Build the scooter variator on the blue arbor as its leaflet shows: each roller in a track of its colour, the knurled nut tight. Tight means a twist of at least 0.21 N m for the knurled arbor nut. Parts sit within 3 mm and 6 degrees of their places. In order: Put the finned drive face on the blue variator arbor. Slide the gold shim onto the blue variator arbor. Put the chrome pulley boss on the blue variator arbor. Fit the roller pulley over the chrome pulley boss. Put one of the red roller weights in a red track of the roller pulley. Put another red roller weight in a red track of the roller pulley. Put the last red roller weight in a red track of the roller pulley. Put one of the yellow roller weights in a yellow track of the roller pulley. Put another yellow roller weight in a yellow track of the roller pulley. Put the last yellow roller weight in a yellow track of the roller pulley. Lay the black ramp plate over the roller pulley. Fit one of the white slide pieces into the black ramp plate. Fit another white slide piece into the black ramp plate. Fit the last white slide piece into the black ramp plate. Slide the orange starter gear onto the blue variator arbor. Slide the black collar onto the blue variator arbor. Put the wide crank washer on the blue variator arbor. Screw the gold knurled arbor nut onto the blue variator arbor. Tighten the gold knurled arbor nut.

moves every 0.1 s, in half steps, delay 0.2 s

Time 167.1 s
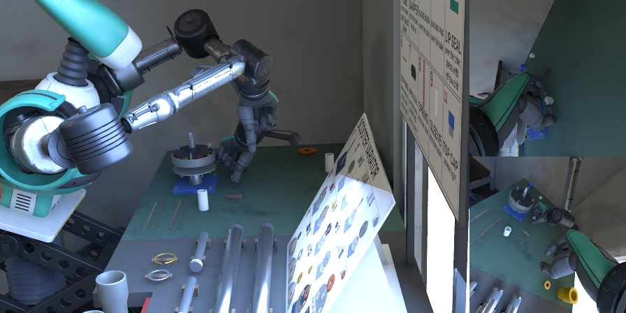C518 R500607604500600499508501600008t515530624i515563626m507544574r490540566l478539560e437575530 L485649666458591496509500400013t517473606i517433608m506457574r490460566l479461560e470564706

L500500497
Lt500497500i500503500
L498500499t501495500i501505500
Li501505500
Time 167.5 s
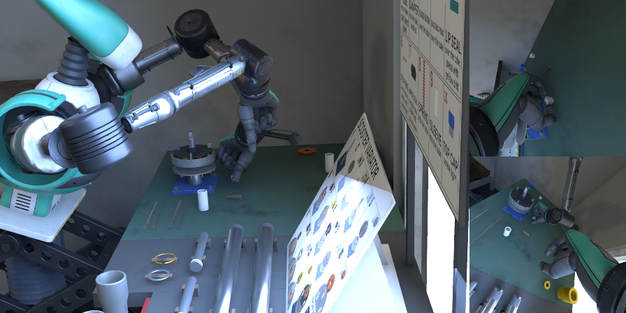C518 R500607605500600499508501600008t515530624i515563626m507544574r490540566l478539560e437575530 L485649666458591496509500400013t517473606i517433608m506457574r490460566l479461560e470564706

Lt500497500i501505500
Lt500503500i500501500
Lt500500498i500502498m500500499r500500499l500500499
Lt500497497i500504497m500500497r500500497l501500497
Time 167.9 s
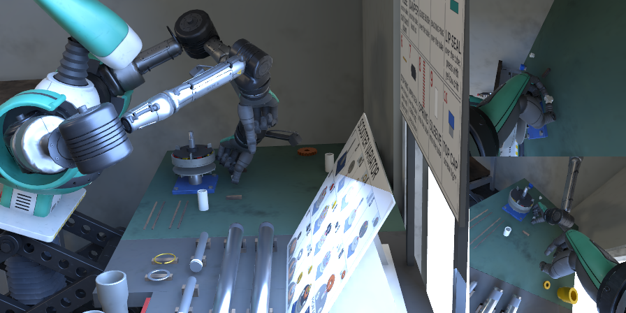C518 R500607605500600499508501600008t515530624i515563626m507544574r490540566l478539560e437575530 L485649666458591496509500400006t518469607i518438608m506457574r490460566l479461560e470564706

Lt501495498i501505498
Lm500500497r500500497l501499497
Lt500495499i501506498m500500497r500500497
Li501506498m500500497r500500497l500500498
